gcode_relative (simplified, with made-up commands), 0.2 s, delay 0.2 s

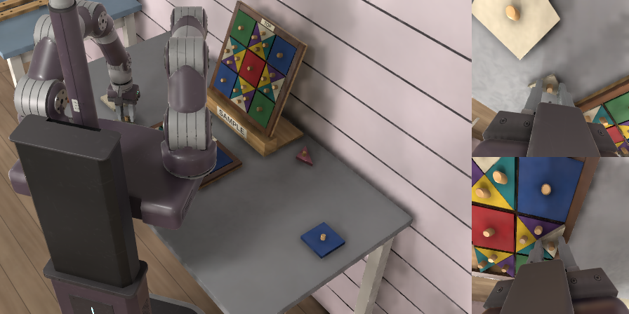R 287 -114 43, 2 2 -100, -22 -97 -2, 32. L 484 192 27, 0 0 -100, 9 -100 0, 32. Base. Camera -965 -590 1389, 69 19 -69, 28 -96 1

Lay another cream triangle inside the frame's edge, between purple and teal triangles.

T1 G91 G1 X0.8 Y0.7 Z11.0 A-0.2 B-0.2 C0.0 S31.6
